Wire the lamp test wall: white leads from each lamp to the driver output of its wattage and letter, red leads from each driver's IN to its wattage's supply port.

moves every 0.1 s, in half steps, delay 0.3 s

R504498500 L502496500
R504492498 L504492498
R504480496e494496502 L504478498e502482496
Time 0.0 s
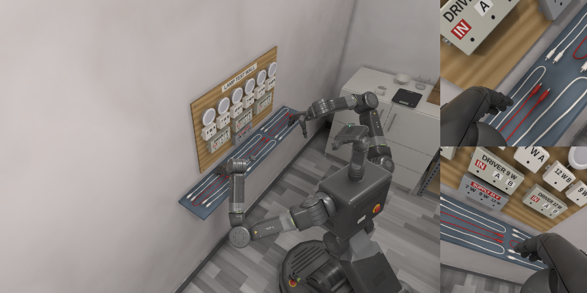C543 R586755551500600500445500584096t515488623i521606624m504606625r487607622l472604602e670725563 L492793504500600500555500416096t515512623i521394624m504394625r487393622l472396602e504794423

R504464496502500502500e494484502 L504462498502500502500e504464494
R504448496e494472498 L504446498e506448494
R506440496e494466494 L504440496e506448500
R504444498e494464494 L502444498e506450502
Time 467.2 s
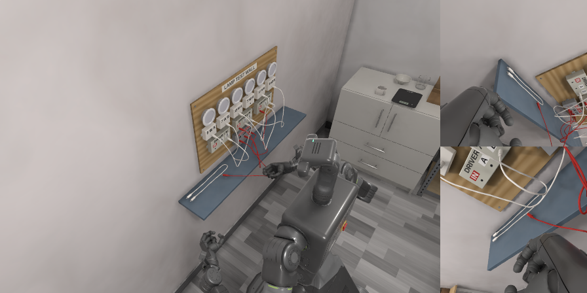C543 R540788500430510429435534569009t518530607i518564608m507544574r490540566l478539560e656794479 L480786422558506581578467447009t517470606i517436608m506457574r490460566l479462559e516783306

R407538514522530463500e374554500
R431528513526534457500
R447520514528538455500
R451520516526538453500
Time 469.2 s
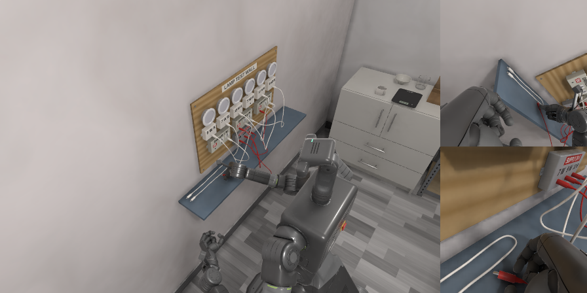C543 R489814529459591511527500596009t518530607i518564608m507544574r490540566l478539560e576800496 L480786422558506581578467447009t517470606i517436608m506457574r490460566l479462559e517783306

hold
hold
hold
R502500504
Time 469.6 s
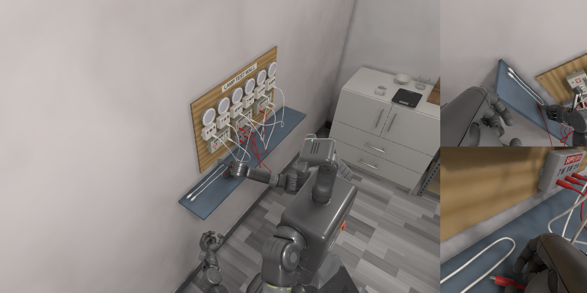C543 R490814531459591511527500596009t518530607i518564608m507544574r490540566l478539560e576800496 L480786422558506581578467447009t517470606i517436608m506457574r490460566l479462559e517783306

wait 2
R494510504500498500500
R490520506500496500500
R490528506
R496528504
R500520502
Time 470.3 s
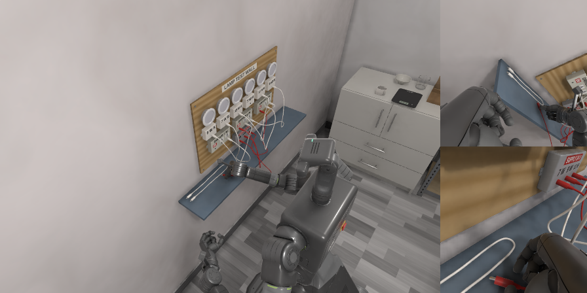C543 R490814532459591511527500596009t518530607i518564608m507544574r490540566l478539560e577800496 L480786422558506581578467447009t517470606i517436608m506457574r490460566l479462559e517783306

hold
hold
Rt499500500
hold
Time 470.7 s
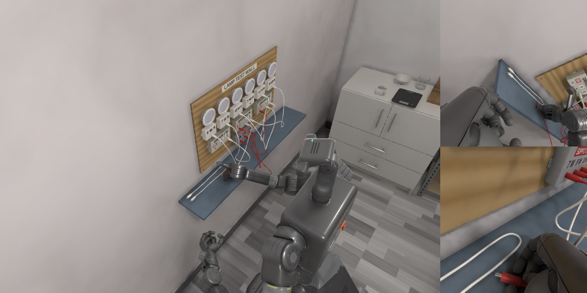C543 R488819532459591511526500597009t518530606i518564608m507544574r490540566l478539560e577801496 L480786422558506581578467447009t517470606i517436608m506457574r490460566l479462559e517783306

Rt499505500i500495500
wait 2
Ri501495500
hold
Ri500500501
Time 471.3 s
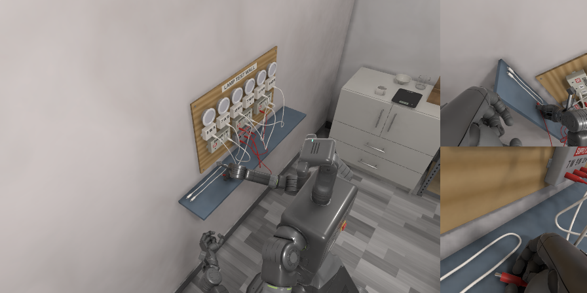C543 R488819532459590511526500597004t518533606i518560608m507544574r490540566l478539560e577801496 L480786422558506581578467447009t517470606i517436608m506457574r490460566l479462559e517783306

Rt500506497i501493497m500500498r500500499l501501499
Rt501514493i502486492m500500497r500500497l501500497
Rt502520488i504481487m500500497l501500497
Rm500500497r500500497l501500497
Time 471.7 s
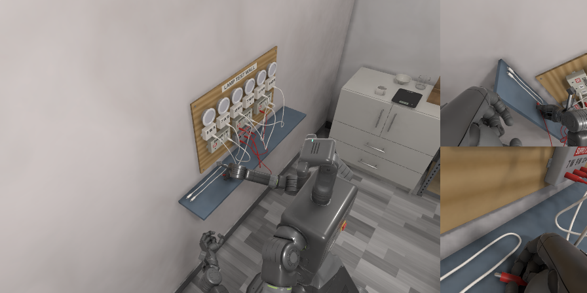C543 R488819532459590511526500597001t518534606i519557608m507544574r490540566l478539560e577801496 L480786422558506581578467447009t517470606i517436608m506457574r490460566l479462559e517783306

Rm500500497r500500497l501500497
Rm500500497
Ri504481488m500500497r500500497l500500498
hold
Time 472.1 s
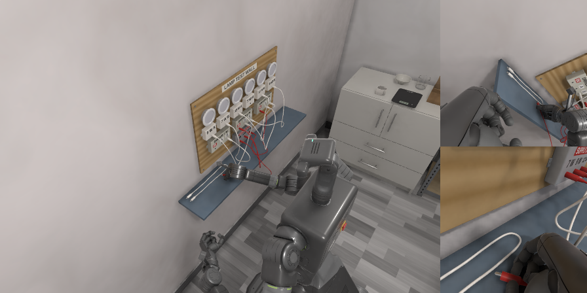C543 R488819532459590511526500597000t518536606i519556607m507544571r490540563l479539557e577801496 L480786422558506581578467447009t517470606i517436608m506457574r490460566l479462559e517783306

R502492502m500500497r500501497l500500498
R502466502e493488514
R500454502t502520487i504481486m500500497l500501498
R500466502t502517490i504484489m500500497r500501498
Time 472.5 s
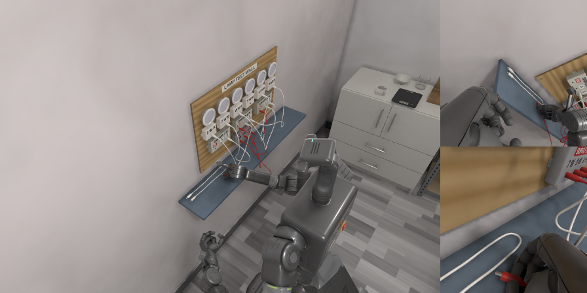C543 R488819532459590511526500597000t518536606i519556608m507544567r490540559l479539554e577801496 L480786422558506581578467447009t517470606i517436608m506457574r490460566l479462559e517783306

Rt501513493i502488492
Rt501510495i502490494m500501498l500501499
Rr499501499
Rm500501500l500501499
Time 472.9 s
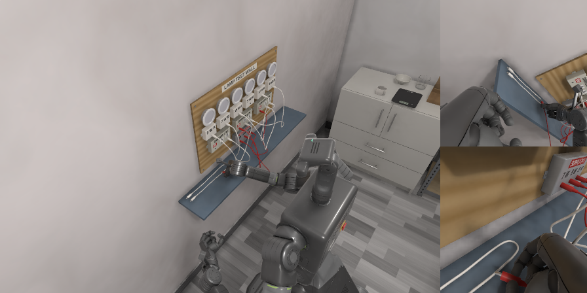C543 R488813532459591511526500597000t518536606i519556608m507544564r490541557l479540552e576799498 L480786422558506581578467447009t517470606i517436608m506457574r490460566l479462559e517783306

hold
hold
R500498502e507486524
Re512470551
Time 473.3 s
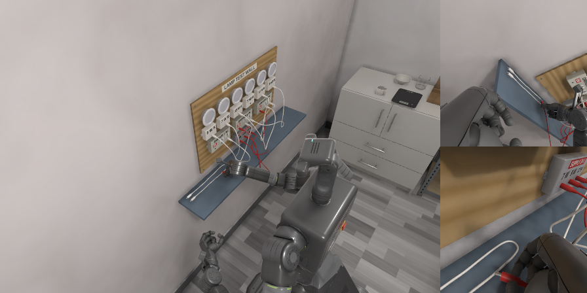C543 R489813532459591511526500597000t518535607i519555608m507545562r490542556l478541551e575799498 L480786422558506581578467447009t517470606i517436608m506457574r490460566l479462559e517783306

Rt501512494i502489494r500501500e515456567
R502500502t502514492i503487492e513452565
Rt502516491i503485491e509446560
Rt502518489i503483489e506444556
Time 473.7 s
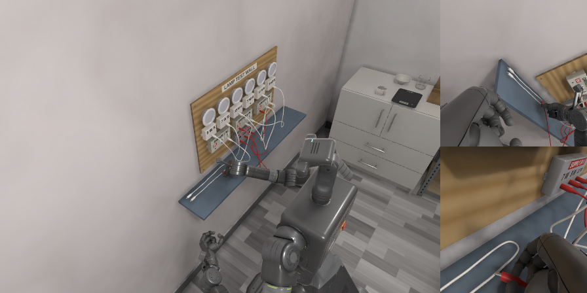C543 R488813532459591511526500597000t518535607i519555608m507545562r490542556l478541551e576796502 L480786422558506581578467447009t517470606i517436608m506457574r490460566l479462559e517783306

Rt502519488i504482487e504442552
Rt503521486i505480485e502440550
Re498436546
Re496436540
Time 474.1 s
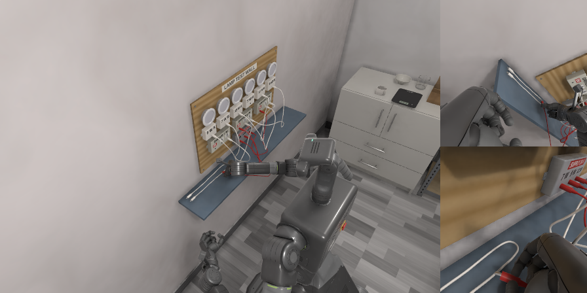C543 R488813532459591511526500597000t518536607i519555609m507545562r490543556l478541551e578786514 L480786422558506581578467447009t517470606i517436608m506457574r490460566l479462559e517783306

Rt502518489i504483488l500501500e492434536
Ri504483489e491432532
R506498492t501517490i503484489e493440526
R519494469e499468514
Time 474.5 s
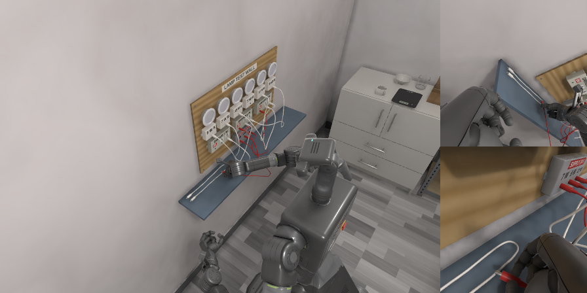C543 R488813532459591511526500597000t518536606i519555608m507545562r490543556l478541550e578774522 L480786422558506581578467447009t517470606i517436608m506457574r490460566l479462559e517783306

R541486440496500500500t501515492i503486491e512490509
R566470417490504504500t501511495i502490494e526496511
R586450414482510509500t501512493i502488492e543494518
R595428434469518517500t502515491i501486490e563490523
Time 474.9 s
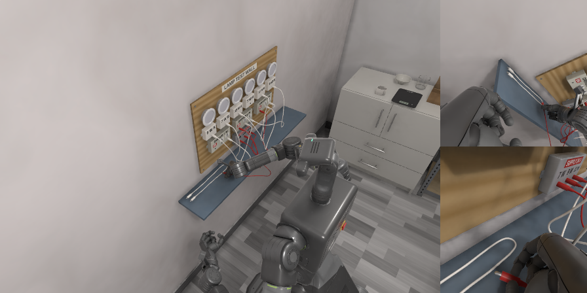C543 R491813529459591511526500597000t518536607i519555609m507545562r490543556l478542550e576764527 L480786422558506581578467447009t517470606i517436608m506457574r490460566l479462559e517783306

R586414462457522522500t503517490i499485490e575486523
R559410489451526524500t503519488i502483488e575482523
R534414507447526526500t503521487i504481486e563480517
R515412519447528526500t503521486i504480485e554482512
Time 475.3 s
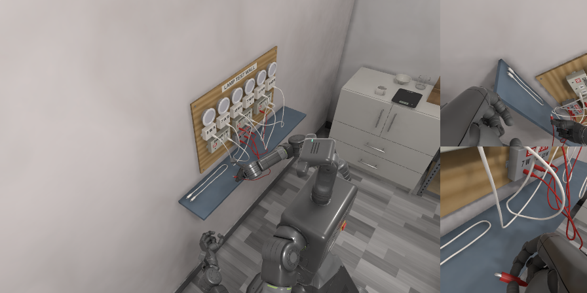C543 R506802514452588502533516593000t517536607i519555608m507545562r490543556l478542551e584763530 L480786422558506581578467447009t517470606i517436608m506457574r490460566l479462559e517783306

R509410522447528526500i504480485e548480510
R505412522451526526500e544480508
R501426520459522522500e536482508
R491450520471514515500
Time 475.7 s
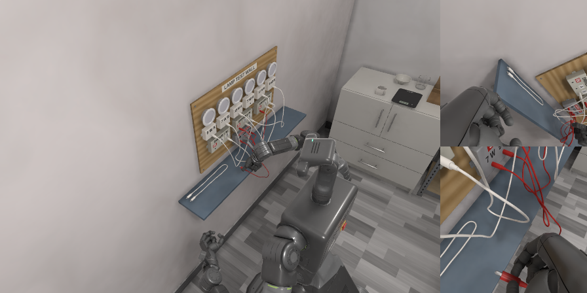C543 R512785514437576483542552575000t517536607i519555608m507545562r490543556l478542551e597759534 L480786422558506581578467447009t517470606i517436608m506457574r490460566l479462559e517783306

R475472519484508509500t502518489i504482488
R461490520t502514492i503486491m500500499r500501499
R455498522t501510495i502489494
R453502522
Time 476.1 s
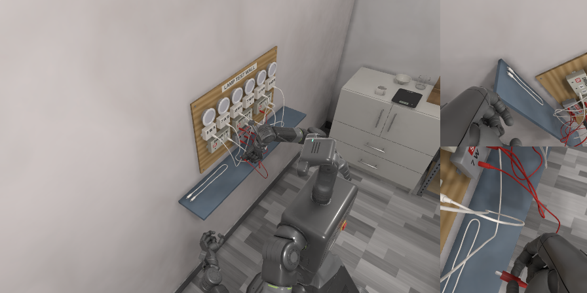C543 R511772517425562475543573553000t517536606i519555608m507545562r490543556l478542551e603756535 L480786422558506581578467447009t517470606i517436608m506457574r490460566l479462559e517783306

R453502522i502489493m500500501
R453500522
R453500522
R455500524
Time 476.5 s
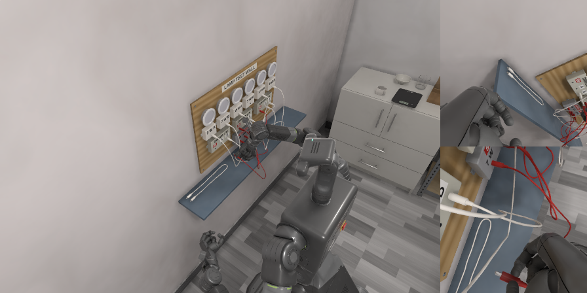C543 R504771521424561475542574552000t517536607i519555609m507545561r490544555l478542550e597756535 L480786422558506581578467447009t517470606i517436608m506457574r490460566l479462559e517783306

R455500522
R453500522
R453500522t504511494i496491495r500500501
R455500522
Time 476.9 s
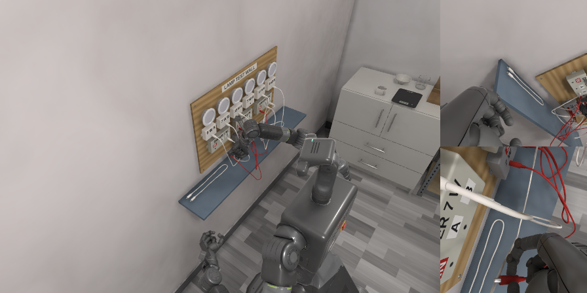C543 R494772525425561475542574552000t515536607i525554608m507545563r490544555l478542550e590756534 L480786422558506581578467447009t517470606i517436608m506457574r490460566l479462559e517783306

R463500518
R479500511
Rt505511493i495491493
hold
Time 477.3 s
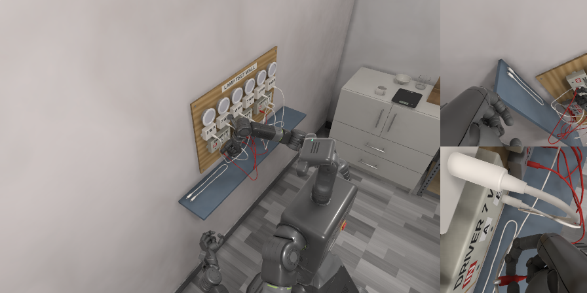C543 R486772529425561475542574552000t516536607i526553608m507545563r490544556l478542550e582755532 L480786422558506581578467447009t517470606i517436608m506457574r490460566l479462559e517783306

hold
Rt501511495i501490494
hold
R500500500
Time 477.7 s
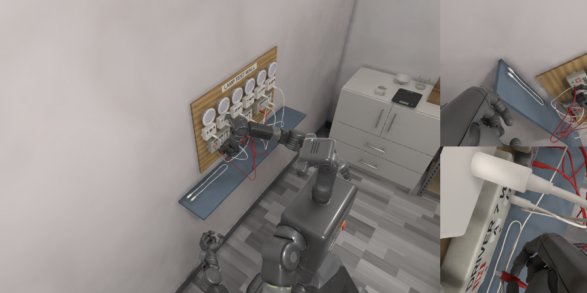C543 R483772530424561475542574552000t518536606i519555608m507545563r490544556l478542550e580755531 L480786422558506581578467447009t517470606i517436608m506457574r490460566l479462559e517783306

hold
R500498500
R500498500
hold
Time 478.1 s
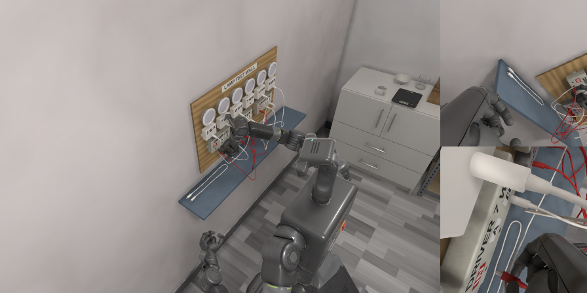C543 R483772530424561475542574552000t517536607i519555609m507545563r490544556l478542550e580755532 L480786422558506581578467447009t517470606i517436608m506457574r490460566l479462559e517783306

hold
hold
hold
hold
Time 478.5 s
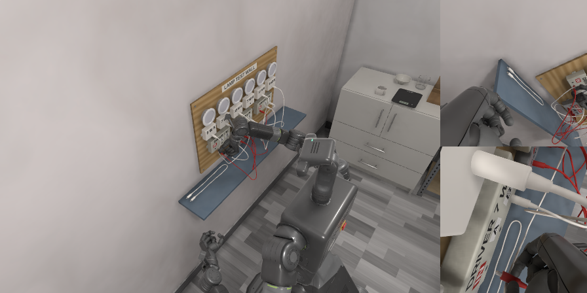C543 R483772530424561475542574552000t517536607i519555609m507545563r490544556l478542550e580755531 L480786422558506581578467447009t517470606i517436608m506457574r490460566l479462559e517783306

hold
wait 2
R494500504498506498500
R488500507498512498500
R488500505
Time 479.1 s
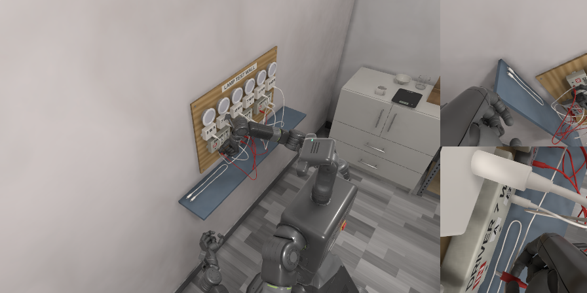C543 R483772530424561475542574552000t516536607i519555609m507545563r490544556l478542550e580755531 L480786422558506581578467447009t517470606i517436608m506457574r490460566l479462559e517783306

hold
R500498502500502500500
hold
hold
